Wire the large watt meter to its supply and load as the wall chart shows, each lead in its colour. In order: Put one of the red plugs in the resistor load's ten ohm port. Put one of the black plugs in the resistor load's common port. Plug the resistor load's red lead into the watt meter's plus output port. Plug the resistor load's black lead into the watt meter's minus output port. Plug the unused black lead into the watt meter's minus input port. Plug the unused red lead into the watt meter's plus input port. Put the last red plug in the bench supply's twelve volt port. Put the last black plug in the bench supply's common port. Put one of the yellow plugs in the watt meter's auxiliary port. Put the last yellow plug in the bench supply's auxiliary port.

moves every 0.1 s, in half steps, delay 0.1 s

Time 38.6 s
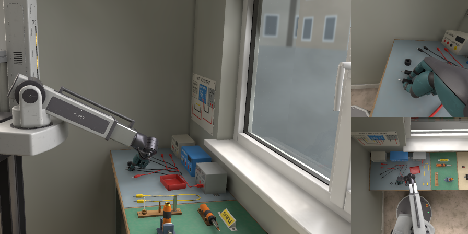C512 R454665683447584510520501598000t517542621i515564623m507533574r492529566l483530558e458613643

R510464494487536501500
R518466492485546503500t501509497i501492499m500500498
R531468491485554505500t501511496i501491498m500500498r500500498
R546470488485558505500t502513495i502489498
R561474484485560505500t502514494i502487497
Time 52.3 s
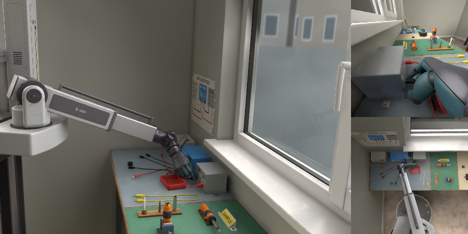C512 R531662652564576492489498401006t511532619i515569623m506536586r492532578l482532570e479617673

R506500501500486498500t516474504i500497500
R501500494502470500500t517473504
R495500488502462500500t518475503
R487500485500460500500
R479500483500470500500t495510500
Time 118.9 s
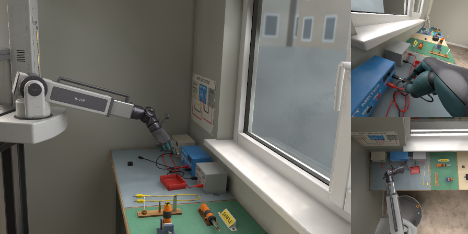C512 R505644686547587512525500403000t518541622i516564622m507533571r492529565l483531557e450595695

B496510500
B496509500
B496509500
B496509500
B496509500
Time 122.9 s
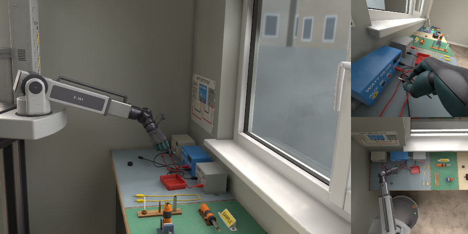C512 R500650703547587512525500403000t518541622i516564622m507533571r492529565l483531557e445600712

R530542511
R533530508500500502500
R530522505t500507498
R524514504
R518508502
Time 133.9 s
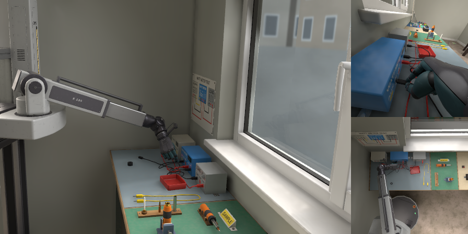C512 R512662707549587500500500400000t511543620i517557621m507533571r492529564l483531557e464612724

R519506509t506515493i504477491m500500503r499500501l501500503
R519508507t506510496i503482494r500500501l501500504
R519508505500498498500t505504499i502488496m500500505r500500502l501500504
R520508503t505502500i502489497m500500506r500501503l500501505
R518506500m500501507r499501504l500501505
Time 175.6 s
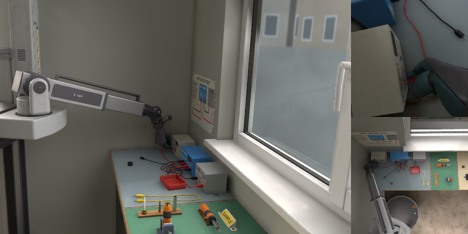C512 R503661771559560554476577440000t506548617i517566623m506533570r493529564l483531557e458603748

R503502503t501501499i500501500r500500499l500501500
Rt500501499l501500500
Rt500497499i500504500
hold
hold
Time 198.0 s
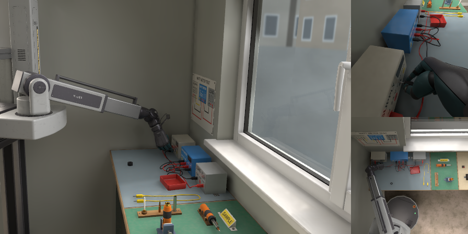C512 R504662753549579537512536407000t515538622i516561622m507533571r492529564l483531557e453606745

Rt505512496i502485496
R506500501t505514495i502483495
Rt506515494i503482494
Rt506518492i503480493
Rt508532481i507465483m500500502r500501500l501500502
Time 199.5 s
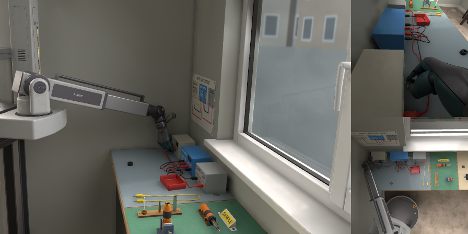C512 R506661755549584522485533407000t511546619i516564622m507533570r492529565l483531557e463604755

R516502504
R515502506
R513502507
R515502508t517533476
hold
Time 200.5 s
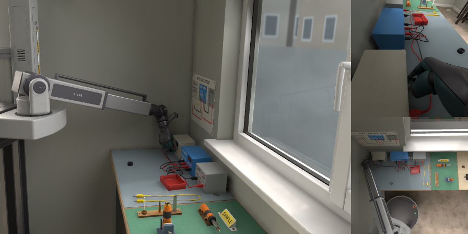C512 R507661756548585520481533408000t508550616i515568623m506533570r492529565l483531557e467604758

R503504497500496498500
R503504497
hold
hold
Rt509523485i506462485l501500500
Rt502504498i501493499r500500499l501500500
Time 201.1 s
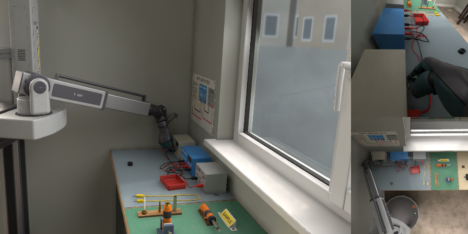C512 R507661756549585521483533407000t509550617i516568623m506533570r492529565l483531557e465604757

Rt500499500i500501500r500500501l500500501
Rr500500501l500500501
Ri500501500r499500500
Rt501500500i500501500r500500499
Rt501498500i500504500
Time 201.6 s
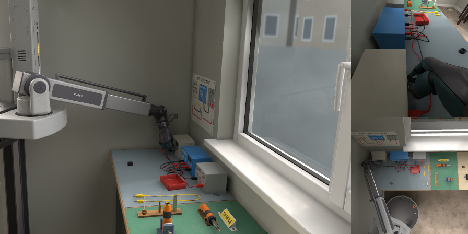C512 R507662756549585521483533407000t509546618i516570623m506533570r492529565l483531558e466604757

Rt503489502i499506500m500502505r500500503l500501504
Rt505482503i499505500m500501510r499501507l500500508
Rt505481504i499501500m500500510r499501505l500500505
Rt508480504m500502509r500500503l500501507
Rt509480505i500497500r500501503
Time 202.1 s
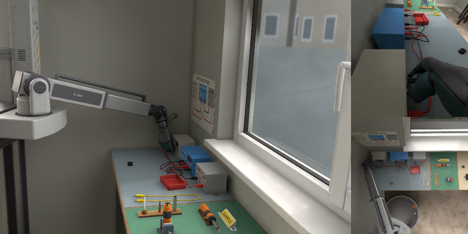C512 R507662755549585521483533407003t509537618i515575623m507534581r492530572l482531564e465604757

Rt511479505i500497500m500503505
Rt512479505i500497500r499501503
Rt513478505i500497500r499501503l500501502
R506500501501494496500t514476505i500497500m500500502l500501502
R503500495502482492500t515475505i500497500r500501502
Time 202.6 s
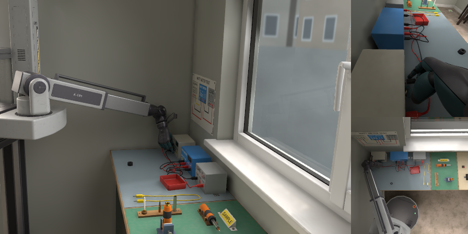C512 R506662755549585522485533407005t511533619i515571623m507537586r491531577l482533568e464605756

R498500489505472489500t516474505
R493502488505466487500t517476504l500500501
R486502489503468488500t516481502i500499500
R483500492502480492500t513489500
R485500494501490494500t507496499
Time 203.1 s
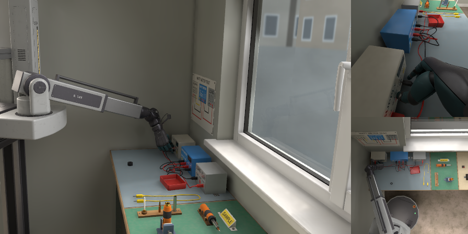C512 R503662753549579536511535407027t524511624i515568623m507536587r491532578l482533569e455606747

R491500496t496507500l501500501
Rt490515499
Rt489516499
Rt492512498l500500501
hold
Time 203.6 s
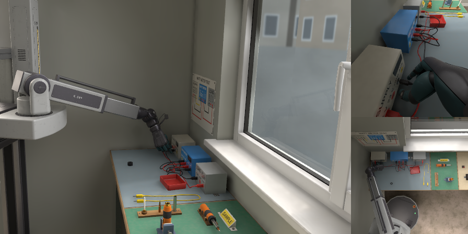C512 R501662752549578538514535408013t517525623i515568623m507536587r491532579l482533570e451606745

hold
R497500497501494504500
R493502496501490506500i500497500
R492502498501488506500t499504500i500496499
R492502498499488506500t500502500i500498500
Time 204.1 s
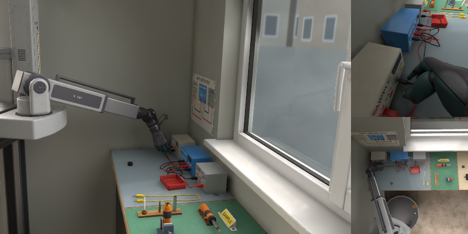C512 R500662752544580541519536409008t515528622i515566623m507536587r491532579l482532570e450606743

Rt501508498i501492499m500499498r500499498l501500499
Rt500501500i500503500m499500500r500500499l500500501
Rt500501500i500501500l500500501
Rt499502501i500499500l500500501
hold
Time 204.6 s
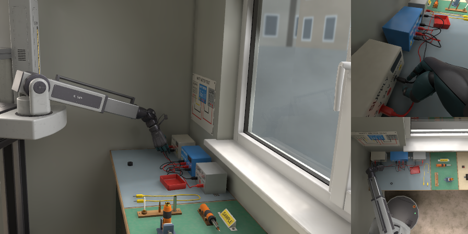C512 R499662752542581542521536409003t515532622i516564622m506536587r491532578l482532570e450605742

Rt500504500i500499500
Rt500505500i500498500
Ri501495499
hold
Rt500501499i500498499m501500500
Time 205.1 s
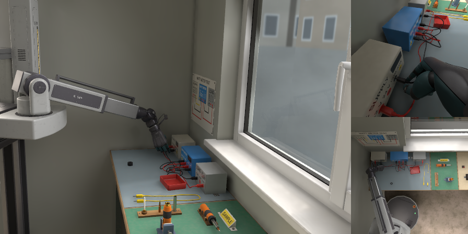C512 R499662752542581541521536409000t515538622i516560622m506536587r491532578l482532570e450605742

Rt502511495i502489497m501499497r500499497l501500498
Rt503521489i504478492m501498496r500499496l502499496
Rt503520490i504478492m500498496r500499496
R502498500t501511495i502488496m500498496r500499496l502499496
R506498501t501513495i502487495m500498496r500499496l502499496
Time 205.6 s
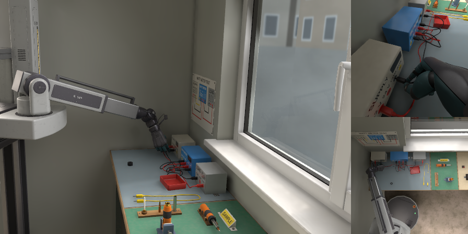C512 R499662752542581541521536409000t516541620i517557621m506535584r492531575l483531567e450606742

R510498502501502502500t502516493i503483494m500498496r500499496l501499496
R512498503501508504500t503519491i504479492m500498496r500499496l501499496
R512500503500508502500t503521489i504476490m500498496r500499496l501500497
Rt504524487i505473488m500499496r500499496l501500497
R512500503500504502500t505527486i506470486m501499496r500499496
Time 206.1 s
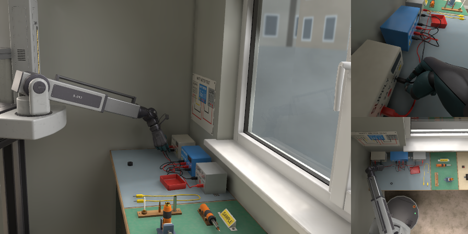C512 R499662752542582539516536408000t515542620i517558621m506535582r492529569l484530560e452605744

R511500505499508504500m501499496r500499496l500501498
R515500508501512504500t505526485m501499496r500500496
R521500507501516504500t505527485i506469485m500499496r500500496l500501499
R523500507499518506500
R523500507499516506500
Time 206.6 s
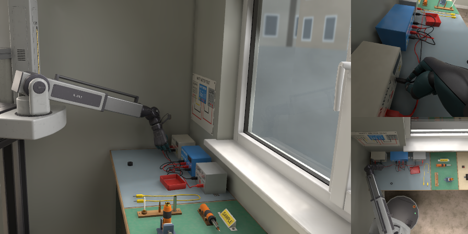C512 R501662753542584534504536407000t513544619i516558622m506535579r492529565l483531557e456605747

R519498507500510502500m500499496r500500498
R519498507
R517498506
R517500506t508524486m501499496
R518502502
R518502500
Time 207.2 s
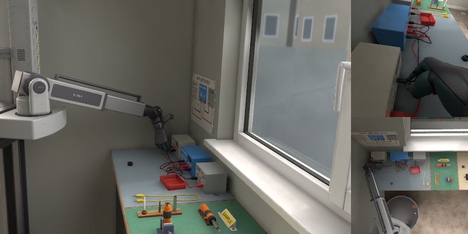C512 R501662754542586530496535406000t511546619i516560622m507536576r492528565l483531557e459604751

R519502498
R519500498m500498498
hold
R518498500
R514498501501494496500m500499498
R511500498501486494500
R509500498504484493500
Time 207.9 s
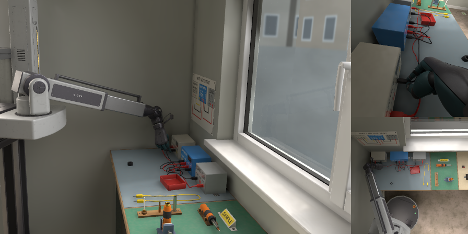C512 R501662753542585531499535406000t511545619i516560622m507534573r492528565l483531557e458604749

Rm500499498
R510498500500496498500
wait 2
Rt507521488i506470487m500499500r500500499l500500502
Rt505507496i503484495m500500506r499501504l501499504
Rt504491502i500499500m500502512r499501506l500500509
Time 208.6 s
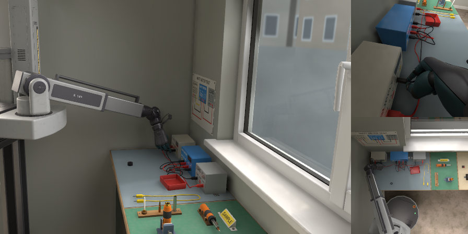C512 R501663753542584534504536407000t512545619i516560622m507533571r492528565l483531557e457605748

Rt503485503i499506501m500501511r499502512l499502512
Rt504484503i499507501m499502511
R508500500m499502507r500502505
Rt500496500
Rt499500500i500499500l500500501
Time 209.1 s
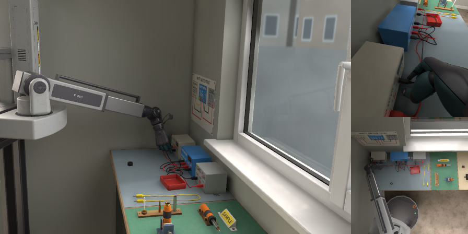C512 R502662754542584534505536407008t516528622i515566623m506536586r491531578l482532569e457604748

Ri500499500l500500501
Rt500501500
Rt500501500
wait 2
R497498495501490496500
R494496490502482492500
R492496490502482492500
R494496492501484494500
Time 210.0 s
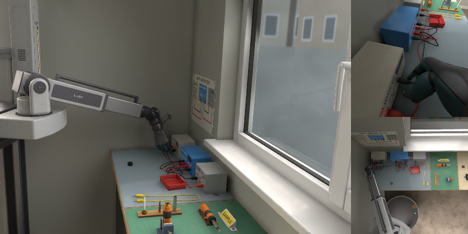C512 R501662753542582538513536408007t515529622i515566623m506536587r492532578l482532570e454605745

R497498495501490496500
hold
hold
R500502500
R498504500t500502500i500498500
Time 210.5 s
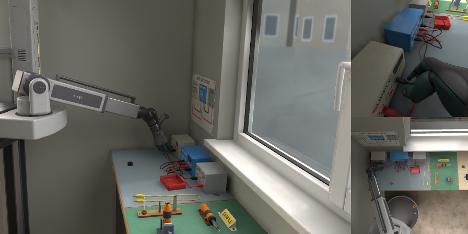C512 R500662752542581542521536409007t515529622i515566623m506536587r492532578l482532570e451605742

R498504500t500504499i500495499m500500499
R498504500t501511497i502488498m500499497r500499497l501500498
Rt500501500i500499500m501500500r499500500l501500501
Rt501507498i501493499m500499498r500499498l501500499
Rt500497501i500501500m500501502r500500501l500500502
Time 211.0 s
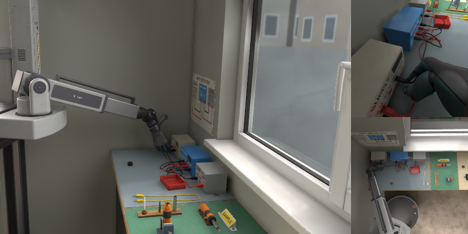C512 R500663752542581541521536409000t516536620i516559622m506536585r491531577l482532569e451606742

Rt500501501
Rt499500502
Rt500503501
Rt500503499i501494499m500500499l501500500
Rt501513494i502484495m500498496r500499497l501500498
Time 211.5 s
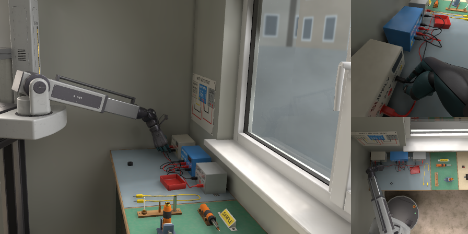C512 R500662753542581541521536409000t515537622i516560622m506537587r491531578l482532570e451606742

Rt503522489i505474490r500499496l502499496
Rt503522489i505474489m500498496r500499496
Rt502519491i504477490m500498496r500499496l502499496
R504498501t502518492i504478491m500498496r500499496l502499496
R508498502500500502500t501515494i503481493m501498496r500499496l501499496
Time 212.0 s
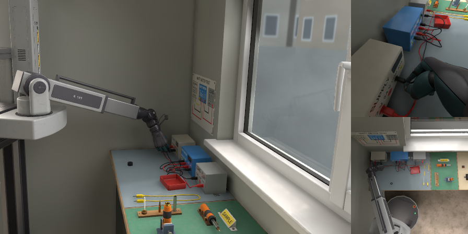C512 R500663752542581541521536409000t516541620i517556621m506535583r492530574l483531566e451606742

R510498502500506502500t501513495i502484494m501499496r500499496l501499496
R511498505500510502500t501510496i501485495m501499496r500499496
R511498505501506502500t501508497i500488496m500499496r500499496l501500498
R509500504501502502500t502510497i502487496m500499496r500499496l500501499
R509500504500504502500t504519491i504477490m500499496r500500497
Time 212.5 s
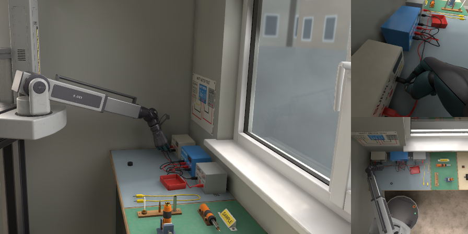C512 R500663753542582539515536408000t514541620i517557621m507534579r492528569l484530560e453605744

R511498505499510504500t505528485i506469484m500499496r500500497l500501500
R515500506499516506500i507468484m500499496r500500497l500501499
R519500509499518506500t506527485m500499496r500500497
R519498509499516504500m500499496r500500497
R521498507501514504500m501499496l501500499
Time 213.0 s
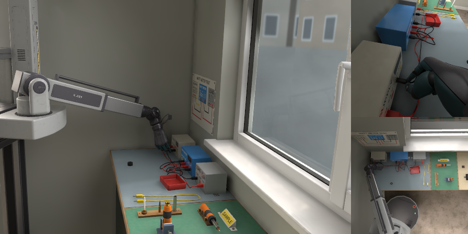C512 R501663753542585533503535406000t512544619i516558621m506534575r492528566l483531558e457605748

R520500509m501499496r500501497
R519500509
hold
R519502507
R519502505
R518502500
hold
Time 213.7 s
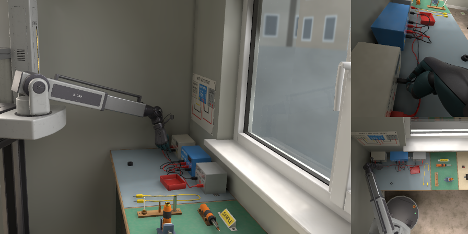C512 R501663753542586530495535406000t511545619i516559622m507533571r492529564l483531556e460604751

R520500501
hold
R518500504
R514500501501490494500
R508500500502482492500
R510500500502486492500
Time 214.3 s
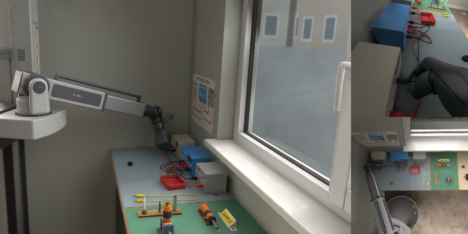C512 R501663753542585532500535406000t511545619i516558622m507533571r492529564l483531556e457605749

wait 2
Rt508524487i507467484l500500501
Rt507515492i505475490m500500502r499500502l500501503
Rt505499499i501493498m499500507r499500503l500500505
Rt504487502i499506501m499502513r499501509l500500511
Rt504485502i499508501m499501508l499501511
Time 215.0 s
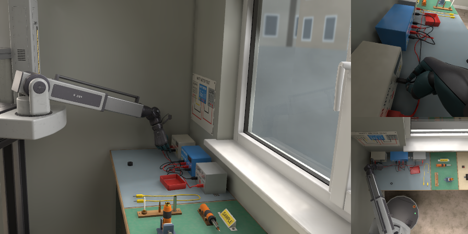C512 R501663753543584534504535407000t512542619i516559622m507533574r492529567l483531559e457605748

Rt504485503i499507501m500501504
Rt501493501m500501503r500501503l500501505
R499498498t500499500i500501500r500501503l500501502
Rt499502500i500499500m500501503r500501503l501501502
Rm500501503l501501502
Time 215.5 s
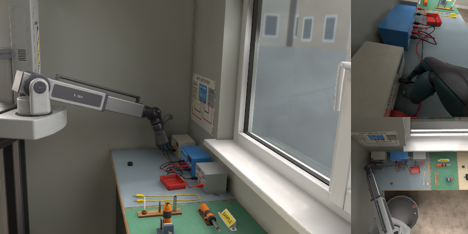C512 R502663754543584534505536407008t516528622i515567623m506535583r492531576l482532569e457605748

Rm500501503
Rl500500501
hold
R501498496500498500500
R499498494500490498500
R496496491501482494500
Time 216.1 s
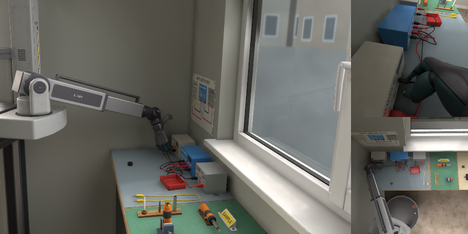C512 R502663754543584534506536407007t515530622i515566623m506536587r492531578l482532570e457605748

R492494490502482492500
R492494492501484494500
R495498495501490496500
hold
hold
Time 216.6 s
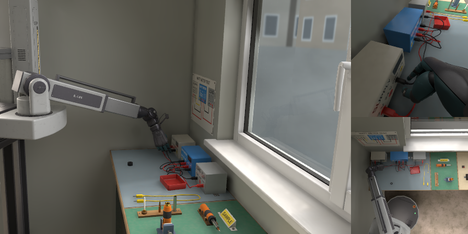C512 R500661752542581541521536409007t515530622i515566623m506536587r492531578l482532570e451605742

hold
R500502500t500502500i500498500
Rt500504499i500495499r500500499l501500500
R498502500t501511497i502488498m500499497r500499497l501500498
Rt500502500i500498500m500501500r499500500l501500500
Rt500502501m500500501
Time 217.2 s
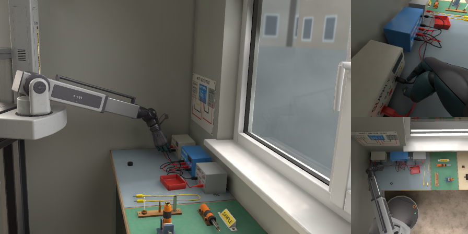C512 R500662752542581541521536409000t515534621i516560622m506536586r492531578l482532570e451605742

Rt499500502i499503501r500500501
Rt500502500
Ri500497499
Rt501511495i502486496m500499497r500499497l501500499
Rt500502501i501498500m500500499r500500499l500501501
Rt500504499i500501500l500501500
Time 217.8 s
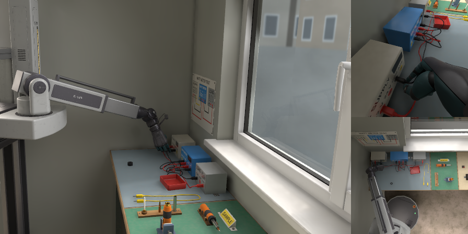C512 R500662752542581541521536409000t515539621i516559621m506536587r491531578l482532570e451605742

Rt502516493i502488496m500499497r500499497l501500498
Rt504529485i505473489m500498496r500499496l502499496
R502500499t504529484i505471487m500498496r500499496
R506500499m500498496r500499496l502499496
R510500500t504528485m500498496r500499496l501499496
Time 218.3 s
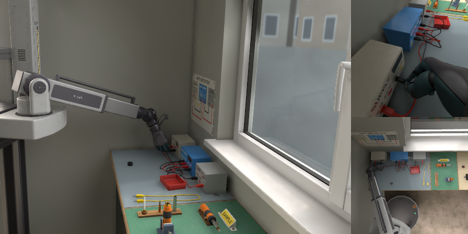C512 R500662752542581541521536409000t516543620i517558621m506536584r492530574l483531565e451605742

R510500502500506502500t504526486i505474489m500498496r500499496l501499496
R511500505499510504500t504525487i504476490m500498496r500499496l501499496
Rt504523489i504478491r500499496l501500497
R510500502502502500500t505525488i505476490m501499496r500499496
R510502502501506502500t506529485i506471487r500499496l500501498
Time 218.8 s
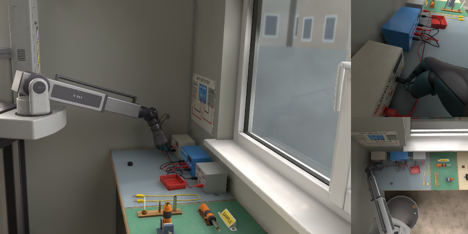C512 R500662753542582539515536408000t514543620i516558621m506536582r492528569l484530559e453605744

R511502505499512504500t506529484m501499496r500500496
R515502506499516506500t506529483l500501499
R519502507499518506500i506470486r500500497l500500499
R521504507499516506500
R523504507501512504500m500499496r500500497
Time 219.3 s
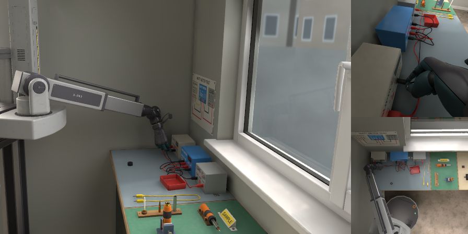C512 R501662753542585532501535406000t511545620i516559622m506538581r492528565l483531557e457604748

R520504509501508502500
R520504509
hold
R519508507
R519508505
R520508501
hold
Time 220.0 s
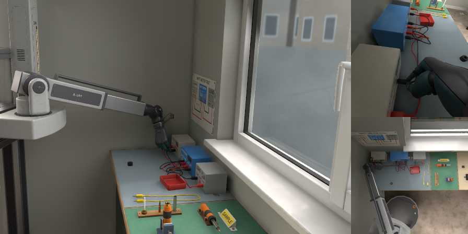C512 R501661753542586529495534406000t510546619i516560622m506538580r492528564l483531556e460603751

R520506501
R520504503
R519504505501496496500
R514504503502488492500t509524487i506471488m500499497r500501499
R508504502502482490500t507519491i504476491m500498497l501500502
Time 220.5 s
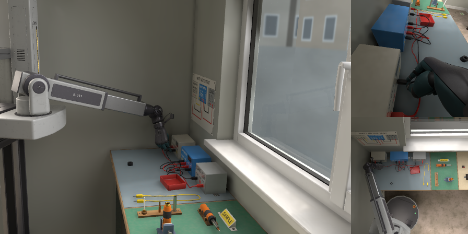C512 R501661753542586529495534406000t510546619i516560622m506539580r492528564l483531556e460603750

R510506502501486494500
Rt507517492i504478492m500498499r499501500l501500503
R512504501t506519491i503477491r499501500
Rt507520490i504476491m501498499
Ri504476491m501499500l500500502
